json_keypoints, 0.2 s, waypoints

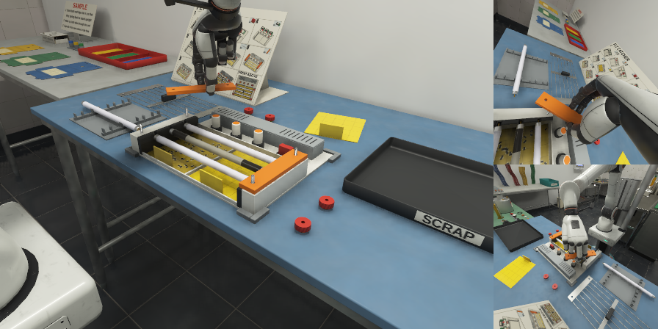R 638 126 131, 0 3 -100, 55 83 2, 31, tips 21 40 176, 34 92 178, 9 93 178, -14 61 79, -31 60 72. Base. Camera 69 -472 380, 67 55 -50, 64 -77 1
{"arm": {"points": [638.1, 122.4, 250.9, 623.7, 104.5, 130.4, 651.8, 146.9, 131.4], "thumb": [21.2, 40.4, 176.0], "index": [34.2, 92.3, 178.0], "middle": [9.4, 92.7, 177.5], "ring": [-14.1, 61.4, 79.4], "little": [-31.2, 59.8, 72.2]}, "base": [0.0, 0.0, 0.000]}

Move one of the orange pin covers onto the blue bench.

{"arm": {"points": [662.3, 114.2, 250.8, 652.2, 103.3, 130.4, 676.9, 130.1, 131.4], "thumb": [23.0, 54.9, 172.6], "index": [32.8, 83.9, 175.7], "middle": [8.9, 85.6, 175.2], "ring": [-14.3, 61.8, 79.0], "little": [-30.7, 59.8, 72.2]}}
